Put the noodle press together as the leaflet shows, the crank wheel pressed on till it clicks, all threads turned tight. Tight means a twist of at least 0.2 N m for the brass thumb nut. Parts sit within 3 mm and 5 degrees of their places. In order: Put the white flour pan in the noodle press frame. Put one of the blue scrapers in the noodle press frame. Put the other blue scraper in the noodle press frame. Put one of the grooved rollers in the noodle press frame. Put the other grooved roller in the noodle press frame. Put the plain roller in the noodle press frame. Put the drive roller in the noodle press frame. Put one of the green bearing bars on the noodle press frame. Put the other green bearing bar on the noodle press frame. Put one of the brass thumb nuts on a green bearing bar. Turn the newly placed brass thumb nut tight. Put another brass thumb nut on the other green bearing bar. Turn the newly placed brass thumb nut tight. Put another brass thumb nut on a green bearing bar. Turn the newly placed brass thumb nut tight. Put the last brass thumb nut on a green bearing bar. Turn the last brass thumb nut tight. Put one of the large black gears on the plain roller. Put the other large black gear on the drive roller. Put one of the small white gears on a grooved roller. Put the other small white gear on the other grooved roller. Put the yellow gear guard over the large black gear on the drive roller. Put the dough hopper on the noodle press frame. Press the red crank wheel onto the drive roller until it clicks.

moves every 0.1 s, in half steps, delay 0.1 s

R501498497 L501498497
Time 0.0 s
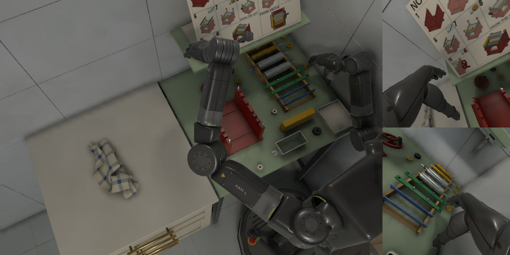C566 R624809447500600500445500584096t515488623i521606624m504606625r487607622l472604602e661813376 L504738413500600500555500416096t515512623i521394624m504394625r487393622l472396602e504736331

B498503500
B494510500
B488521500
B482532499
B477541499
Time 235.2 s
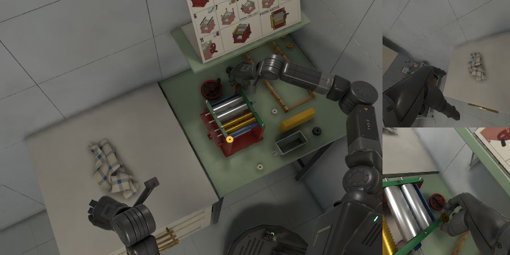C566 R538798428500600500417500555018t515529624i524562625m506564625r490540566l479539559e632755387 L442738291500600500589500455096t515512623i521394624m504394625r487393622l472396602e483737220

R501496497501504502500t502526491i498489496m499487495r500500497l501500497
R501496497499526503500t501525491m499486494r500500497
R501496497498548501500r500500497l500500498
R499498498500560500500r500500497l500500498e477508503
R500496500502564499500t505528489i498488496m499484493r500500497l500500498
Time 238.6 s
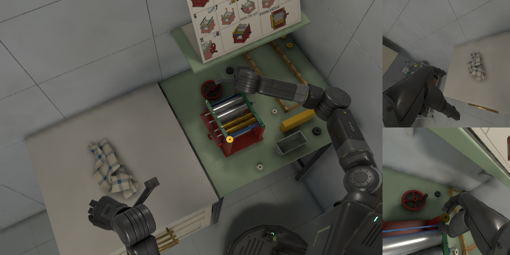C566 R538798429500600500506500600031t515524625i524570625m506571626r490541566l478540559e613763386 L442738291500600500589500455096t515512623i521394624m504394625r487393622l472396602e483737220

R503498497500466500500
R503498497500454500500e541482505
R503496497500448500500
R501496497500444500500
R501496497500446500500
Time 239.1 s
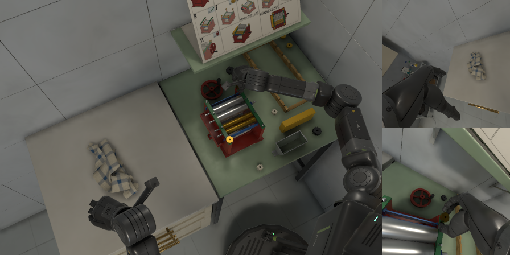C566 R538798428500600500473500596031t515524625i524570625m506571626r490540566l478539560e621760387 L442738291500600500589500455096t515512623i521394624m504394625r487393622l472396602e483737220

R501496497500446500500
R503496497500446500500
R503496497501446502500
R503496497501448502500
R501496497500452500500
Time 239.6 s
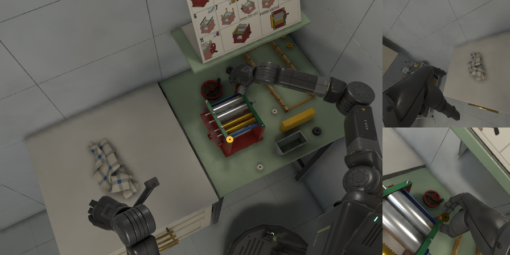C566 R538798428500600500433500574031t515524625i524570625m506571626r490540566l478539560e629756387 L442738291500600500589500455096t515512623i521394624m504394625r487393622l472396602e483737220

R501498497500458500500
R500498496500472500500
hold
hold
hold
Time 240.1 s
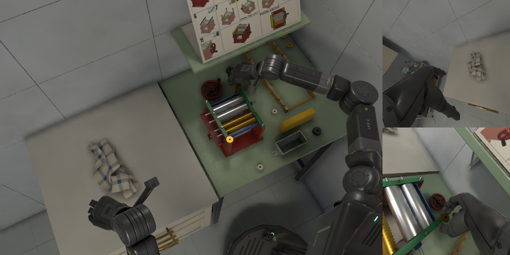C566 R538798428500600500417500556031t515524625i524570625m506571626r490540566l478539560e632755387 L442738291500600500589500455096t515512623i521394624m504394625r487393622l472396602e483737220

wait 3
R502496499m500499499
Rt500503500i500498500m500496499
Rt500505500i500496500m500494500
Rt500505500i500496500
Rt500505500i500496500m500495500
Rt499500500i500496500m500499500
Ri500495500
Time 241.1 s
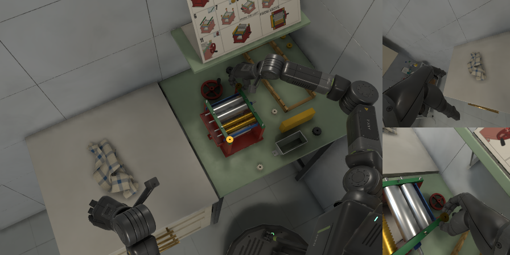C566 R538798428500600500417500556022t515528625i524565625m506565626r490540566l478539560e632755387 L442738291500600500589500455096t515512623i521394624m504394625r487393622l472396602e483737220

Rt500507498i499498499m500496498
Rt502522493i498492497m499489495r500500498l501501498
Rt503529490i498489496m499486494r500500497
Rt503527490l501501497
R501496497501504502500r500500497
R501498497501524502500t501525491r500500497l500500498
R501496497500548500500i498489496r500500497l500500498
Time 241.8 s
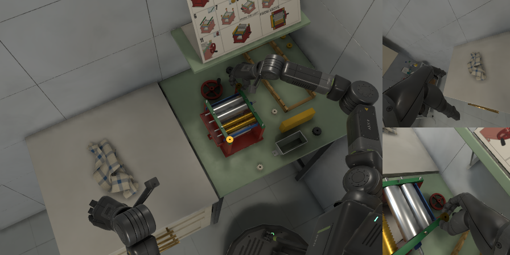C566 R538798428500600500417500556018t516531624i524563625m506564625r490541563l479540557e632755387 L442738291500600500589500455096t515512623i521394624m504394625r487393622l472396602e483737220

R499498498500562500500
R500498500500564500500t504524491r500500497l500501498
R502496499500562500500t506528488i498489496m499484493l500501498e467512503
R502496499500560500500t508532486i498488496m499482492r500501497l500501498
R502496499500556500500t509534484i498486495m499480491l500501498
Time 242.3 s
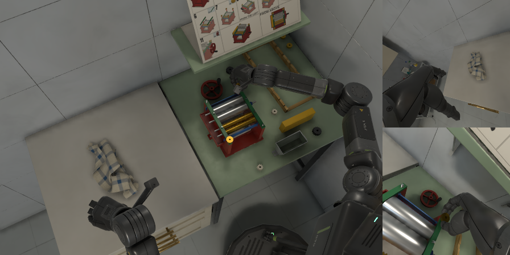C566 R538798428499600500451500587017t512531624i523562624m506565625r490540558l479541554e627757387 L442738290500600500589500455096t515512623i521394624m504394625r487393622l472396602e483737220

R504496500499552498500l500501498
R504496500499548498500r499501499
R504496500499544498500t510534484
R506496498500538500500
R506496498500532500500
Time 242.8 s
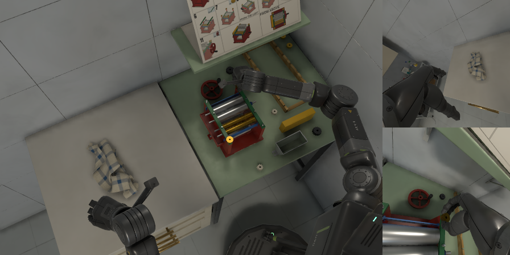C566 R537798428499600500495500600016t511532624i524560624m506565626r490542556l478542551e616762387 L442738291500600500589500455096t515512623i521394624m504394625r487393622l472396602e483737220

R506498500501520497500
R508498499499510498500t512534485m499478490r500501499
R507496497499504498500
Rt513534484
hold
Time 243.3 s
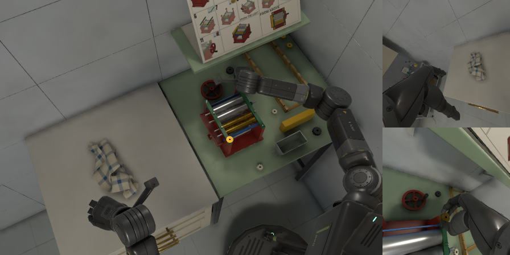C566 R537798428500600500506500600014t511533624i525560624m503564625r490543556l478542551e613763387 L442738291500600500589500455096t515512623i521394624m504394625r487393622l472396602e483737220

hold
Rt506518494i498493498m502490496
Rt499500500i500499500m501500500
Rt500499500i500501500m500501500
Rt500499500i500502500m499501500
R504498498t501499500i499502500m499502500
Rt501499500i499502500m499503500
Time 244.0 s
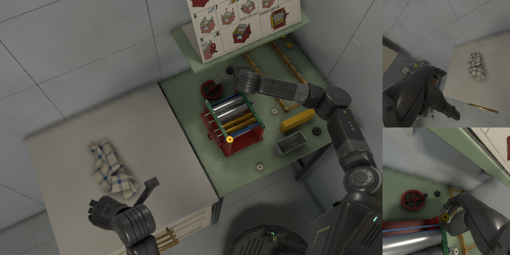C566 R538798428500600500507500600019t511530624i526563625m503565626r490543556l478542551e613763387 L442738291500600500589500455096t515512623i521394624m504394625r487393622l472396602e483737220

Rt502493500i499507500m501505500r500499504l501498502
Rt503493500i499508500m503503500l500499503
Rt503495500i499506500r500498507l501498506
Rt502499500i499500500m503500499r500499504l500499504
Rt501501500
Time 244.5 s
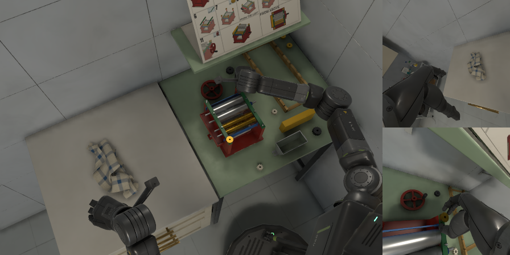C566 R538798429500600500507500600033t515522624i524572625m505570626r490541562l478540556e613763387 L442738291500600500589500455096t515512623i521394624m504394625r487393622l472396602e483737220

Rm501500500r500500502l500500502
Rl501499502
Rr500500502l501500502
Rr500500502
R501496497500498500500l500500501
R501496497500482500500
R501496497501466502500
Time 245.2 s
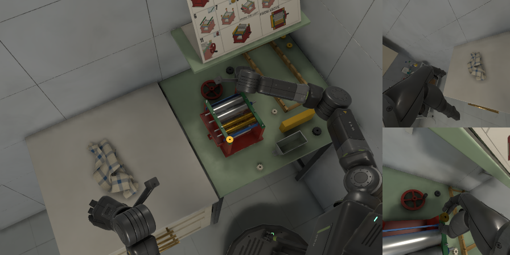C566 R538798429500600500506500600031t515523624i523570625m506570625r490541565l479539559e613763387 L442738291500600500589500455096t515512623i521394624m504394625r487393622l472396602e483737220

R503498497501452502500
R502498495500448500500
R500496496500446500500
R500496496501446502500
R501496497501446502500
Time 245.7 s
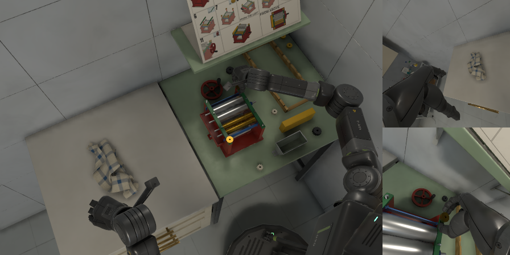C566 R538798428500600500465500594031t515523624i523570625m506570625r490541566l478539560e625759387 L442738291500600500589500455096t515512623i521394624m504394625r487393622l472396602e483737220

R501496497500446500500
R501496497500446500500
R501496497501446502500
R501496497501452502500e515484500
R503496497500458500500
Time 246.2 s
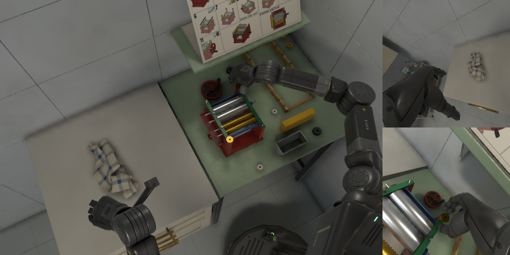C566 R538798428500600500430500571031t515523624i523570625m506570625r490541566l478539560e630756387 L442738291500600500589500455096t515512623i521394624m504394625r487393622l472396602e483737220

R501496497500474500500
hold
hold
R503498497500500500500
hold
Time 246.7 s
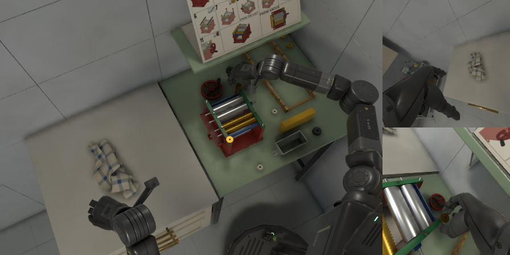C566 R538798428500600500417500556031t515523624i523570625m506570625r490541566l478539560e632754387 L442738291500600500589500455096t515512623i521394624m504394625r487393622l472396602e483737220

R501496497
hold
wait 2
R502498495502500499500t500502500m500499500
Rt501508499i500497500m500496499r500500499l501500499
Rt500504500m500495500r500500501l501500500
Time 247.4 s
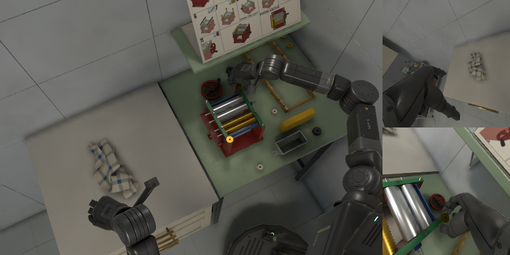C566 R538798428500600500417500556030t515525624i523569625m506569625r490541566l478539560e632754387 L442738291500600500589500455096t515512623i521394624m504394625r487393622l472396602e483737220

R502496499t500503500i500496500m500495500r500500501
Rt499502500i500496500m500501500
Rt499503500
Rt500499500i500496500
Rt500498500i500496500
Rt500508498i500498499m500496499r500500499
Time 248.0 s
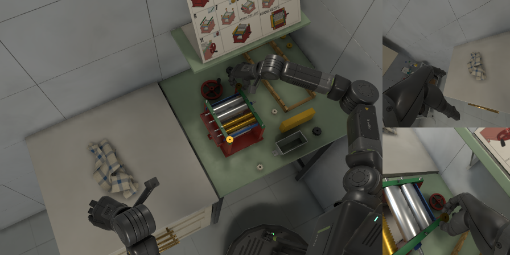C566 R538798428500600501417500556023t515528624i524563625m506568625r490540566l479539560e632754387 L442738291500600500589500455096t515512623i521394624m504394625r487393622l472396602e483737220

Rt501517495i499494497m500492497r500500497l500500498
Ri499494498
R501496497501504502500t502519494i499492497m500492497r500500497l501500497
R501496497501524502500t502521493i498490497m499490497r500500497
R501496497500546500500t502523492i498489497m499490496r500500497l501501497
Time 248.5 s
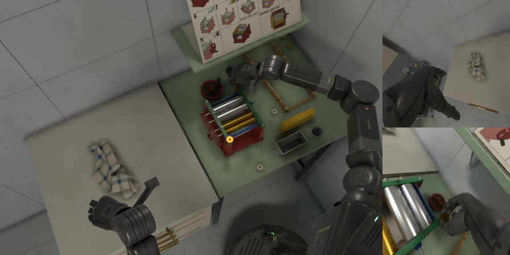C566 R538798428500600500418500558018t515531624i524562624m507565624r490540563l479539557e632754387 L442738291500600500589500455096t515512623i521394624m504394625r487393622l472396602e483737220

R499496498500560500500t503524491m499488496r500500497
R499496498500564500500t505527489i498487496m500486494r500500497l500500498
R502496499502564499500t508531487i498487495m500484493l500500498
R502496499502560499500t511532485i497486494m499483492r500501497l500500498
R502496499500556500500l500501498
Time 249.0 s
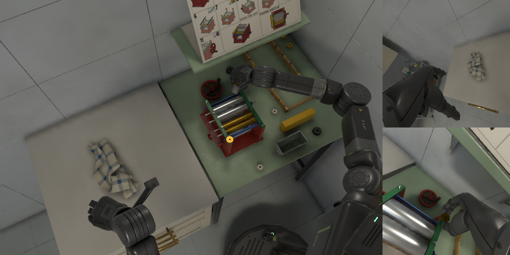C566 R537798428500600501460499591015t507533623i525559624m507566625r490540558l479540553e625758387 L442738291500600500589500455096t515512623i521394624m504394625r487393622l472396602e483737220

R503496501500552500500t515532485i497489495
R504496500500548500500t518531486m500482492r499501499l500501499
R505496502500546500500
R504496500500540500500t520531486i496489496r500501499l500501499
R504496500499534498500
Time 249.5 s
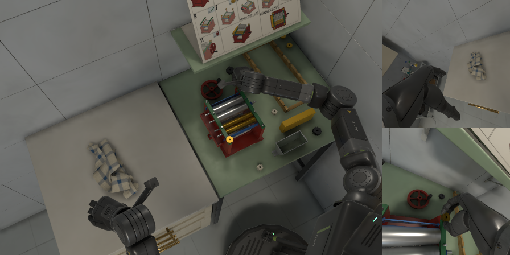C566 R537798428499600501497499600014t505534622i525558624m507567625r490542556l478541551e616763387 L442738291500600500589500455096t515512623i521394624m504394625r487393622l472396602e483737220

R506496500499522498500t522532485m498481491r500501499
hold
Rt523532484i497488495
hold
Rt524532484
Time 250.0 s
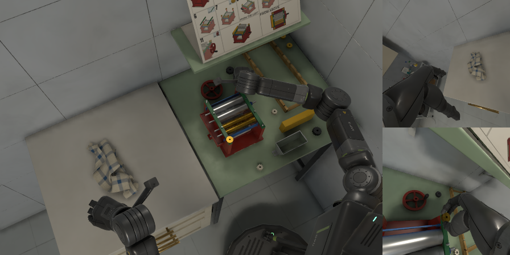C566 R537798428500600501505499600014t506534622i525559624m505566625r490543556l478542551e613763386 L442738291500600500589500455096t515512623i521394624m504394625r487393622l472396602e483737220

hold
Ri495487494
Rt513517494i497493497m500490496
Rt499500500i500499500m500499500
Rt500499500i501501500m500501500
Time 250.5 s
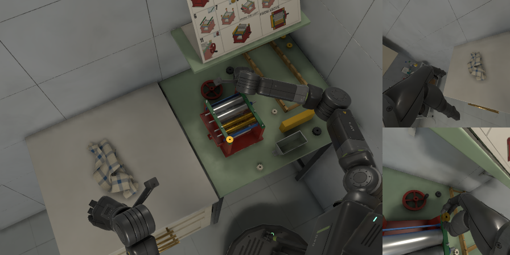C566 R537798428500600501505499600015t506533622i525559624m505567625r490543556l478542551e613763386 L442738291500600500589500455096t515512623i521394624m504394625r487393622l472396602e483737220

R506496500t501499500i500502500m500502500
Rt502499500i500503500m500502500
Rt502498500i499503500m500502500
Rt504493500i499506500m500504500r500500503l500499503
Rt507492501i499507501m501503500r500499503
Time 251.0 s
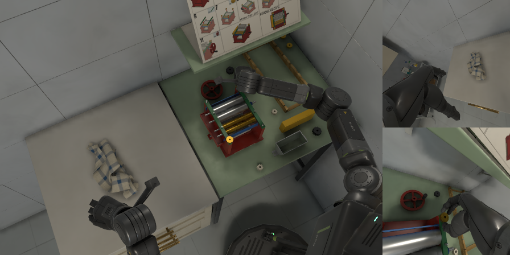C566 R538798429500600501507499600022t507529623i526564624m505570625r490543556l478542551e613763386 L442738291500600500589500455096t515512623i521394624m504394625r487393622l472396602e483737220

Rt506495501i498506501m501500500r500498507l501498506
Rt504499501m501498500r500499504l500499503
Rt502500501i499500500r500500504
Rr500500502l500500502
Rt501500500r500500502
Rr500500502
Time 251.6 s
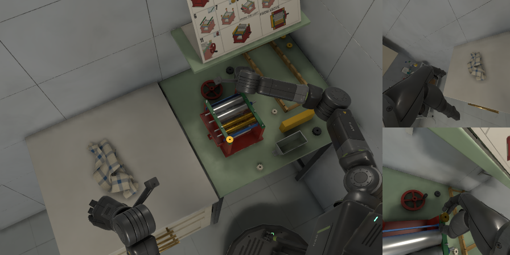C566 R538798428500600500507500600032t514523624i524570625m506570625r490541564l478539557e613763386 L442738291500600500589500455096t515512623i521394624m504394625r487393622l472396602e483737220

Rl501500502
R501494497r500499501
R501478497r500499501e500486504
R499460492500498500500e498482505
R490456465502488499500
R476464432502474499500
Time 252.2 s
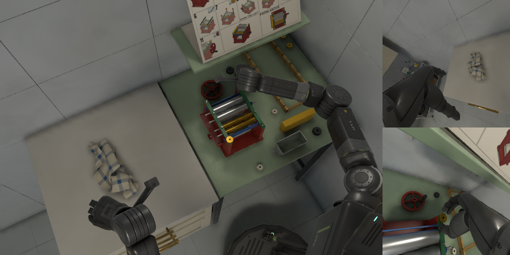C566 R537793428500600500506500600031t514523624i524570625m506570625r490540566l479539559e613761387 L442738291500600500589500455096t515512623i521394624m504394625r487393622l472396602e483737220

R464474403504462500500
R456478384504456500500
R454480374504454500500
R452480375503452501500
R453482377503452501500e468504496
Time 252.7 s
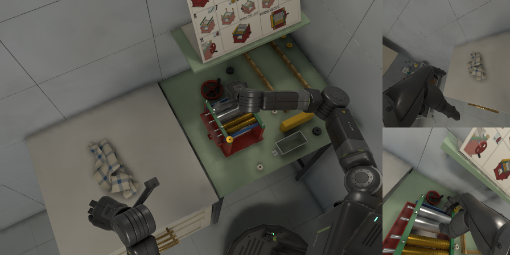C566 R528788403499600504472496596031t514523624i524570625m506570625r490540566l479539559e611762387 L442738291500600500589500455096t515512623i521394624m504394625r487393622l472396602e483737220

R453482379503452501500
R454482374503452501500
R454482374501452502500
R455482376502454504500
R458482385502456504500
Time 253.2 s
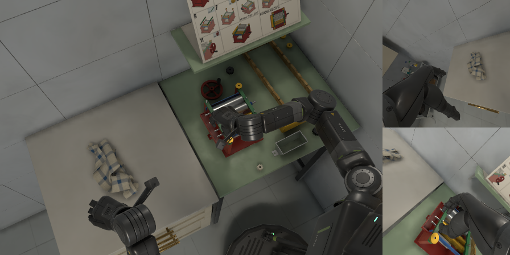C566 R515783370496600506433493574031t514523624i524570625m506570625r490540566l479539559e598765384 L442738291500600500589500455096t515512623i521394624m504394625r487393622l472396602e483737220

R465484406503464501500
R476488432501474502500
R489494463501486502500
hold
R502498499
